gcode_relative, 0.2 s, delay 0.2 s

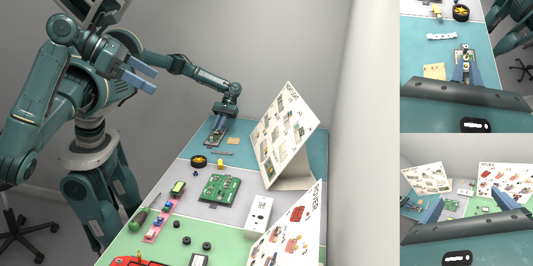R 307 -383 486, 83 13 -55, 17 -98 2, 110. L 435 268 55, -35 -70 -62, -89 46 -1, 14. Base. Camera 487 -1135 732, -8 89 -45, 100 9 -1

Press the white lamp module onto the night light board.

T2 G91 G1 X0.3 Y0.5 Z-3.0 A0.0 B0.0 C0.0 S0.4
